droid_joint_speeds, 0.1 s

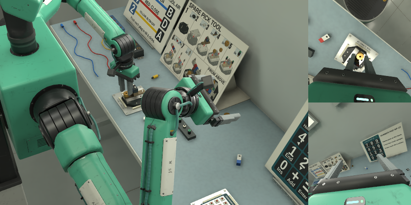R joints 11 65 45 138 80 -87 -135, 435 -425 1359, 90 18 -40, 4 -94 -34, 110. L joints 88 51 -110 127 -105 73 -77, 432 207 949, 0 0 -100, -42 91 0, 29. Torso joints 725. Base. Camera -122 -1189 2125, 33 69 -64, 89 -45 -2

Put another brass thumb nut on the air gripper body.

[0.00, 0.01, -0.01, -0.01, 0.00, 0.01, 0.00, 0.00, 0.21, -0.07, 0.11, -0.05, 0.37, 0.05, 0.37, 0.66, -0.002, 0.000, 0.000, 0.00]
